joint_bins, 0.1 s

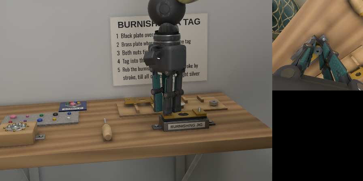R joints 161 9 30 121 -22 -49 132, 561 -38 58, 0 1 -100, 100 0 0, 21. Torso joints 399. Camera -155 589 334, 78 -58 -24, -60 -80 -3

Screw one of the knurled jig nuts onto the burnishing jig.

125 131 131 127 121 125 113 70 128
